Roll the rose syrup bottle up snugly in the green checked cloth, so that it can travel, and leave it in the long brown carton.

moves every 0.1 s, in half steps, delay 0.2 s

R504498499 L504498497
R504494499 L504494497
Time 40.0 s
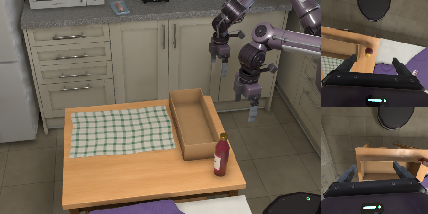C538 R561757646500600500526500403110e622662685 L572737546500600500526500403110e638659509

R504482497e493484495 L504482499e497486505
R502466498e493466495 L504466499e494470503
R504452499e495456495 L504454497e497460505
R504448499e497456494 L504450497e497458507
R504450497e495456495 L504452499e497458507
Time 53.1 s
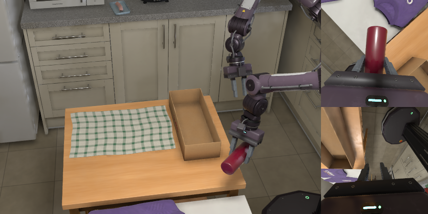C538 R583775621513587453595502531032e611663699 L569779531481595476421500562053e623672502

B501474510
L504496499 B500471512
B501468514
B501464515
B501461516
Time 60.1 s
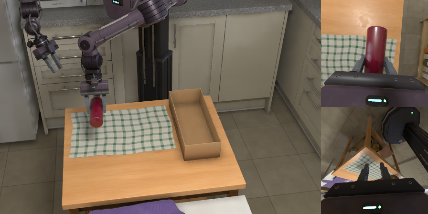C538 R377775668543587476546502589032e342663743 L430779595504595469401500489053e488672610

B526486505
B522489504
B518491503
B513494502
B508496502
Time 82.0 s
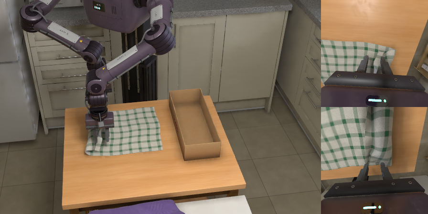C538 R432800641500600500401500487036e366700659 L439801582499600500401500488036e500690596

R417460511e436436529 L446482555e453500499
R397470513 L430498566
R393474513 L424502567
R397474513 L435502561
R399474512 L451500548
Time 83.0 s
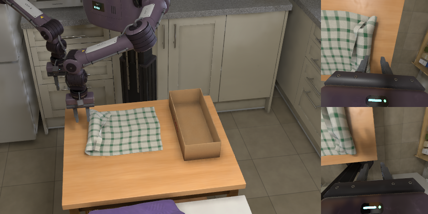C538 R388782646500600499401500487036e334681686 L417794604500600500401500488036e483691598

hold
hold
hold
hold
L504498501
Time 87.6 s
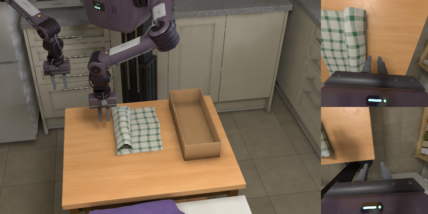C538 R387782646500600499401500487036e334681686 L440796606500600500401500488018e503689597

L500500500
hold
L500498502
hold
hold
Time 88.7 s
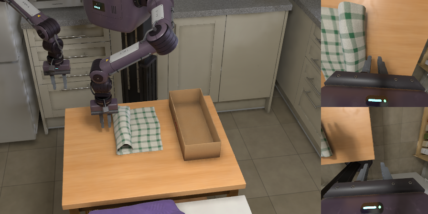C538 R387782646500600500401500487036e334681686 L441809606500600501401500488018e499696597

L536504508e525502502
L538482508e533488501
L535470504e535480501
L535468504
L535470506
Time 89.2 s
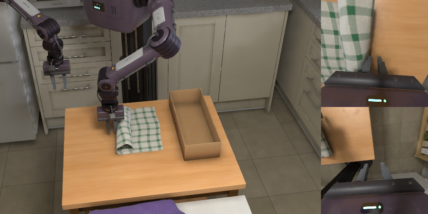C538 R387782646500600499401500487036e334681686 L448812607500600500401500488018e507695598

L538474508
L542480507
L544484507
L546488509
L546490509e552502518
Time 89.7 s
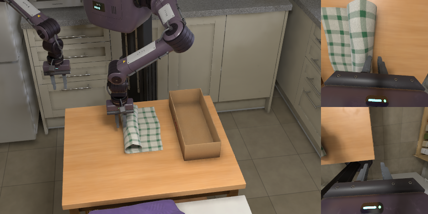C538 R387782646500600500401500487036e334681686 L459805608499600500401500488018e520691600

L544496507e548506519
L542500507e539504518
L539500506
L529494505
L500478502
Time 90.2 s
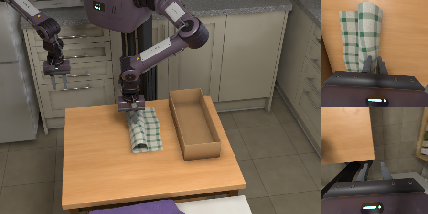C538 R387782646500600499401500487036e334681686 L470803610500600500401500488018e533691605

L469464497
L451468498
L449484498
L467494499
hold
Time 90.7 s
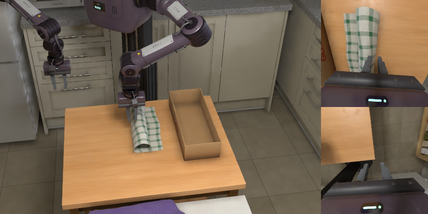C538 R387782646500600500401500487036e335681686 L466797609500600500401500488018e528689603

hold
L502498502
hold
hold
L486524500
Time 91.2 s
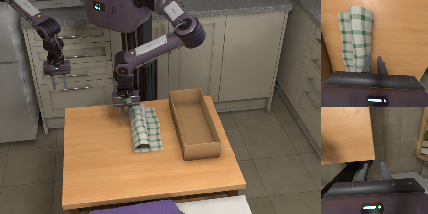C538 R388782646500600499401500487036e334681686 L463796609500600500401500488018e527689602

L478550500
L486564500e456528489
L500564502
L521540505
L538510508
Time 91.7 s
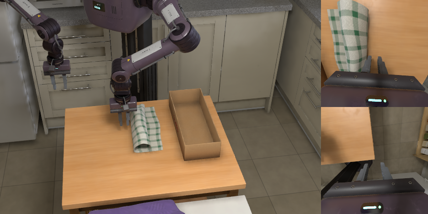C538 R387782646500600500401500487036e334681686 L460806608500600500401500488018e520693600

L542486507
L540474508
L540474508
L537476506
L542482507e549498527
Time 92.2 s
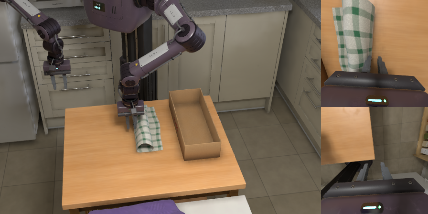C538 R388782646500600499401500487036e334681686 L470808610499600500401500488018e530692604

L544486507e549502531
L546490509
L548494508
L548498508
L546502509
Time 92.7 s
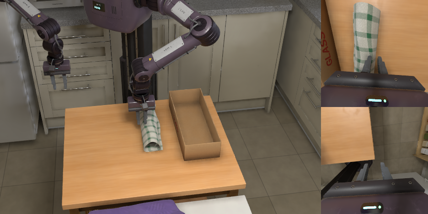C538 R387782646500600500401500487036e334681686 L480803611500600500401500488018e542691611

L546504509
L548504508
L550504508
L548504508
L548504508
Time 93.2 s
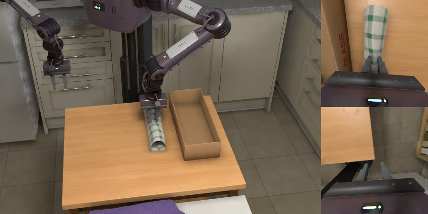C538 R387782646500600500401500487036e334681686 L494803613500600500401500488018e555689623

L544508507
L538510508
L530510507
L521506507
L511500506
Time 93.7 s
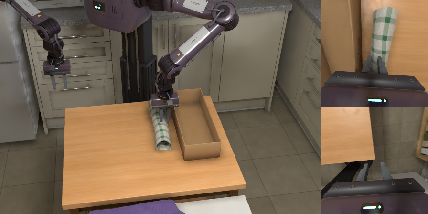C538 R387782646500600499401500487036e335681686 L505803614499600500401499488018e563688634

L490480504
L471462499
L457466497
L453480497
L467492499
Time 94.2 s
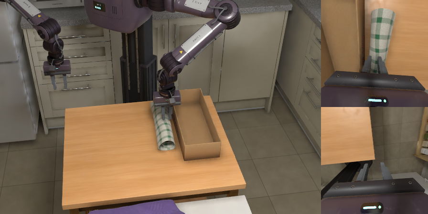C538 R388782646500600500401500487036e334681686 L503798614500600500401500488018e562688632

hold
L500498502
hold
hold
hold
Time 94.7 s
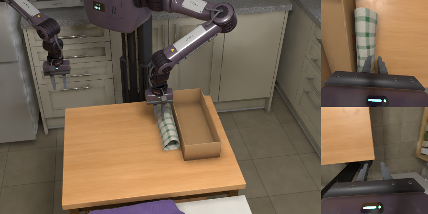C538 R387782646500600500401500487036e334681686 L498796613500600500401500488018e560688629

hold
L500502502499500496540
L505506503501500492540
L507510505502500488540
L507510505502500486540
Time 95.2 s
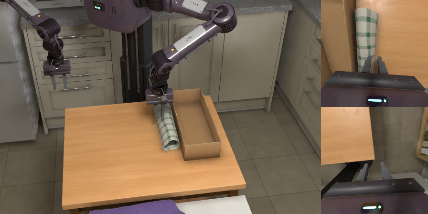C538 R387782646500600500401500487036e334681686 L498797613502600500401502488018e558688627

L507510503501500484540
L505508503502500486533
L503506504500500490500
L505504503501500492500
L511508504
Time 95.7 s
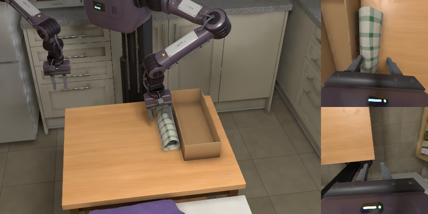C538 R387782646500600500401500487036e334681686 L499800613515599502402515488083e550690618

L517512505
L519510505
L517504505
L517500505
L517498505
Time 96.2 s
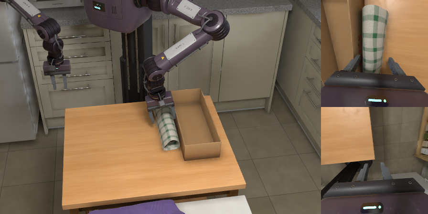C538 R387782646500600500401500487036e334681686 L503802614517598503402517488083e551691619

hold
hold
hold
hold
L500500502
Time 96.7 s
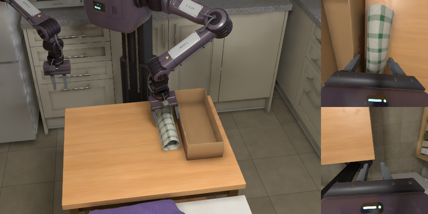C538 R387782646500600500401500487036e334681686 L506802614517598503402517488083e553690621

L498506502
L494520501
L492530501
L496536503
L498536502
L501532504
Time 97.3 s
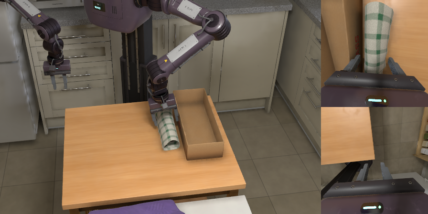C538 R387782646500600500401500487036e334681686 L505808614517598503402518488083e550692618

L501522504
hold
hold
hold
hold
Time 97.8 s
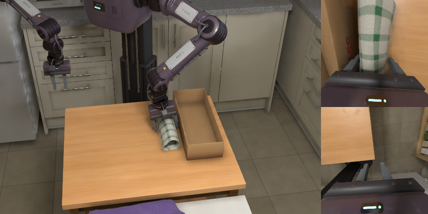C538 R388782646500600500401500487036e334681686 L505814614517598503402517488083e548694616

hold
L498498502
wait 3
L501498504500500500460
L501498504500500500460
L498498502498500500460
L498498502
L500498502500500500500
L500498502500500500490
L500498502500500500490
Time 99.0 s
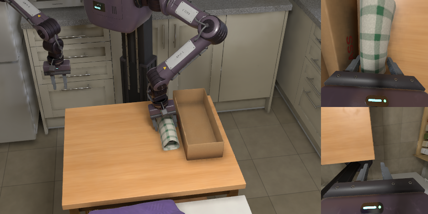C538 R387782646500600500401500487036e334681686 L505814615517599502402517488061e548694617

L498498502500500500490
L498498502500500500490
L500498502500500500490
L500498502500500500490
L498498502500500500490
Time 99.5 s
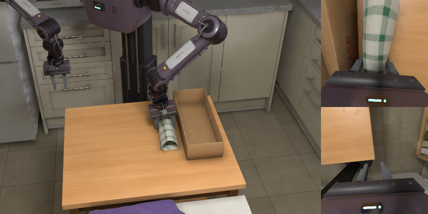C538 R387782646500600500401500487036e334681686 L505814615517599502402517488059e548694617

L498498502500500500490
L498498502500500500490
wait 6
L498474502498500502500
L496450503
L496434503498500502500
L496426503499500504500
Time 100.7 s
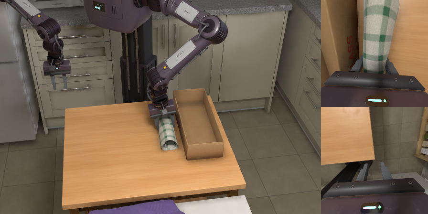C538 R387782645500600500401500487036e334681686 L505810614516599502402516488057e551692619

L496422503499500506500
L500424502501500506500
L506424501501500506500
L512424500499500506500
L514434500499500506500
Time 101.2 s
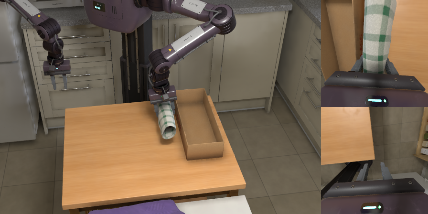C538 R387782646500600500401500487036e334681686 L505791614511599502401511488057e561687631

L510450500499500504500
L504470501
hold
hold
hold
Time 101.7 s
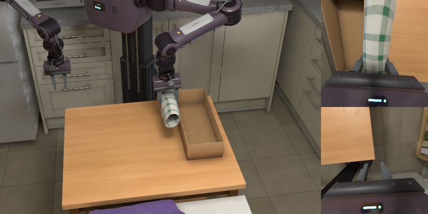C538 R388782646500600500401500487036e334681686 L507778614507600501401507488057e566686640

hold
L501496504
hold
hold
L529494501
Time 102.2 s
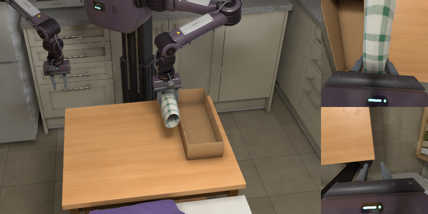C538 R388782646500600500401500487036e334681686 L507779614507600501401507488057e566686640

L559494503500498502500
L582494505
L592496505e518470576
L594498503e510458563
L587504500e507468554
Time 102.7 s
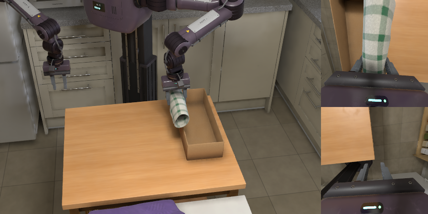C538 R388782646500600500401500487036e334681686 L521779614506600501401506487057e571683657

L565528500e502488528
L543552501498498498500e500500498
L521568503e498510474
L505570503
L497568505
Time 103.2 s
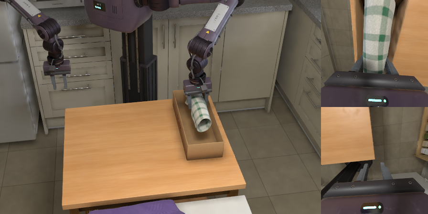C538 R387782646500600500401500487036e334681686 L540788613507600501401507486057e572679662

L494560503
L492548501
L488536504500500502500
L486528502499500504500
L488526502
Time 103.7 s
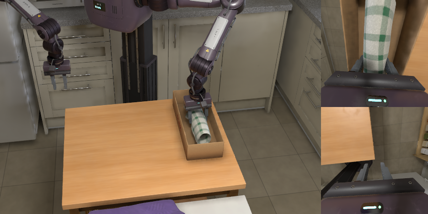C538 R387782646500600500401500487036e334681686 L539806613507600501401507486057e570682650

L488520502499500504500
L490514502499500504500
L494506501
hold
hold
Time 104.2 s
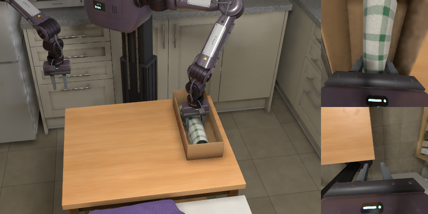C538 R388782646500600500401500487036e334681686 L536813613503600500401503486057e568684645

hold
hold
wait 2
L500498502500500502516
hold
L501496504500500500500
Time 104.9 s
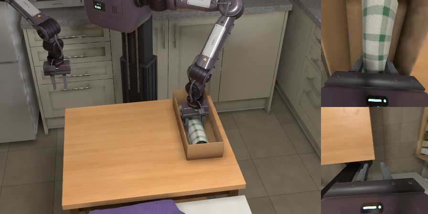C538 R388782646500600500401500487036e334681686 L536813613503600500401503486057e568684645

L503494504
L503494504
L503488504
L502468502e511500529
L500448502e513494542
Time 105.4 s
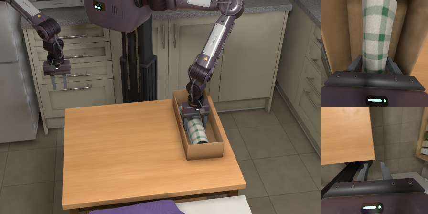C538 R387782646500600500401500487036e334681686 L537812613502600501401502486073e568683646

L499436504
L499430504
L496426501
L493424495
L482424487e503500518
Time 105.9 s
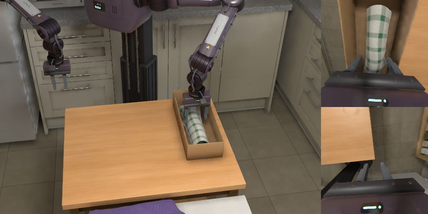C538 R387782646500600500401500487036e334681686 L537798613502600500401502486073e571680657

L468424479e499512496
L459424472e496504474
L457426471e491488457
L462440476e491484459
L471458482e493490467
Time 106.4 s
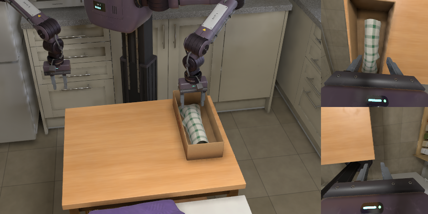C538 R388782646500600500401500487036e334681686 L530775607502600500401502486073e571678659

L483478493
hold
hold
hold
hold
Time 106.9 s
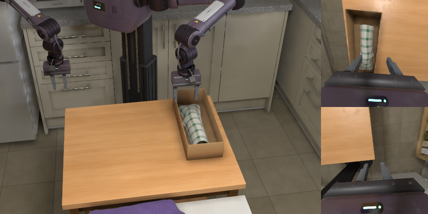C538 R387782646500600500401500487036e334681686 L525768604502600501401503486073e571677655

hold
hold
hold
hold
hold
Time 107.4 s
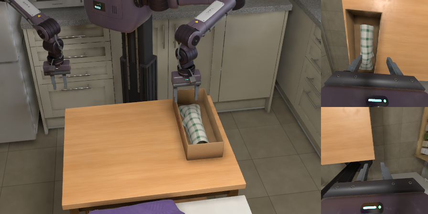C538 R387782646500600500401500487036e334681686 L525768604502600501401502486073e571677655

hold
hold
hold
hold
hold
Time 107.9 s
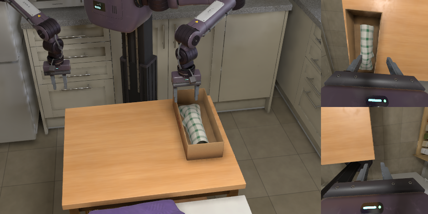C538 R387782646500600500401500487036e334681686 L525768604502600501401502486073e571677655

done
